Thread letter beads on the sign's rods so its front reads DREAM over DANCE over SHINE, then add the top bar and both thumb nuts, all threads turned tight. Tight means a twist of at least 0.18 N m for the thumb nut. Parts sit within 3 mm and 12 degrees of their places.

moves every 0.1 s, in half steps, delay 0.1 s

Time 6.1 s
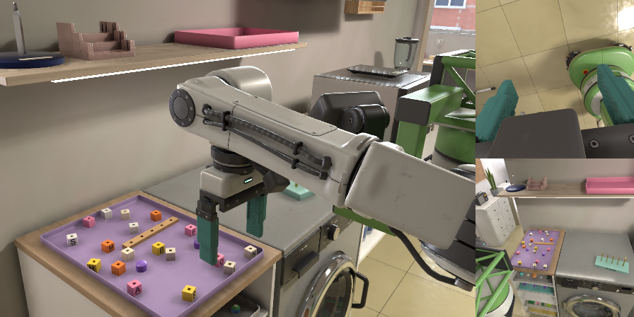C521 R499588389500600500567500574094e555544330

hold
R500496500
R500490500e500490500
R500478500e500478500
R500468500e500466500
R500460500e500460500
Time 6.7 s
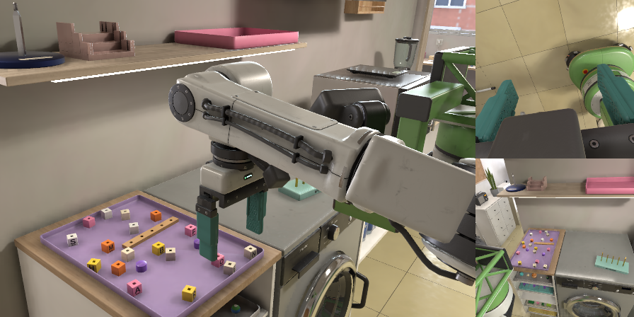C521 R499584389500600500567500574094e555540330

R500450500e500456500
R500446500e501454502
R501454502e500458500
R501456502e500458500
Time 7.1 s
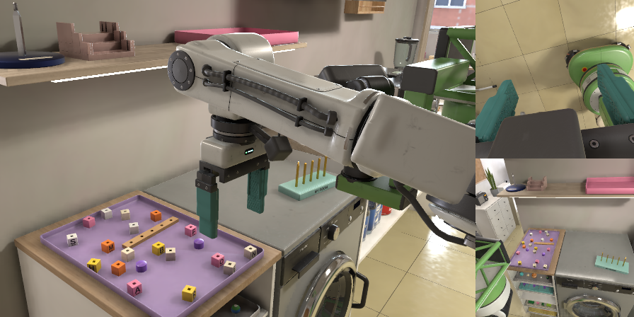C521 R499575389500600500567500574094e555530330

R500456500e500458500
R502458499e500458500
R502458499e500458500
R500460500e500458500
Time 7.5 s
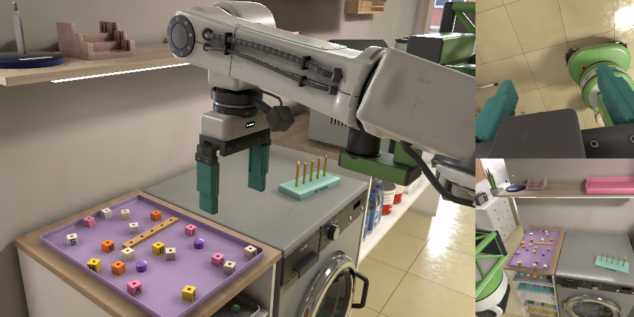C521 R499566389500600500567500574094e555521330

R500458500e500458500
R500456500e500458500
R500456500e500458500
R500458500e500458500
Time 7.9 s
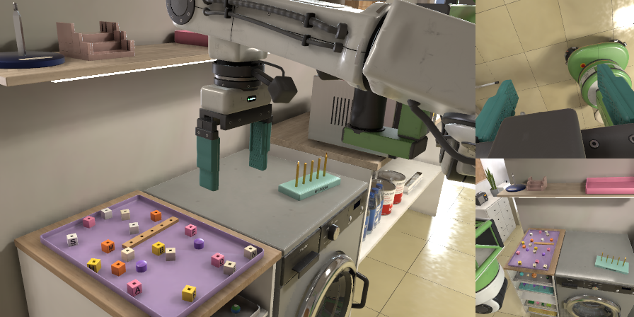C521 R499556389500600500567500574094e555512330

R500460500e500458500
R500460500e500460500
R500460500e500460500
R501460502e500460500
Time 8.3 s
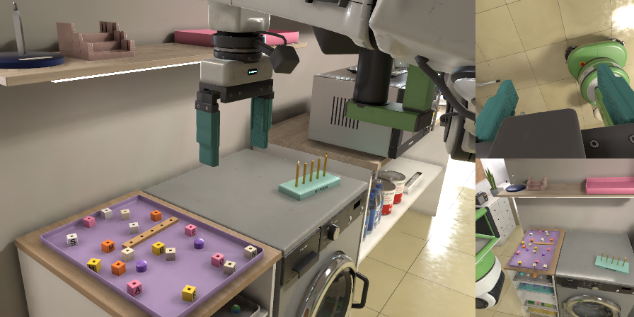C521 R499548389500600500567500574094e555504330

R503460501e500460500
R502458499e500460500
R500458500e500460500
R500460500e500460500
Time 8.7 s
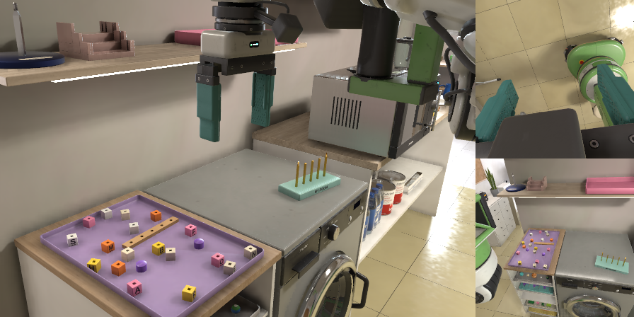C521 R499540389500600500567500574094e555495330

R500466500e499462498
R500474500e499468498
R500486500e499480498
hold
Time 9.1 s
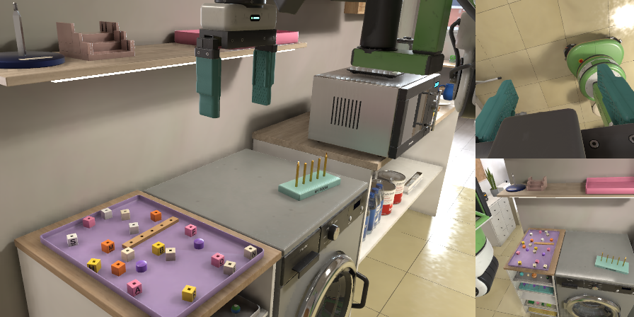C521 R499533389500600500567500574094e555489330

hold
hold
hold
hold
B501499500
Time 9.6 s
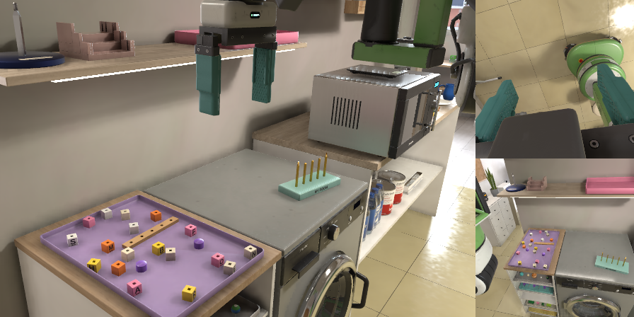C521 R499533389500600500567500574094e555489329

B504498500
B509495500
B515491500
B520489500
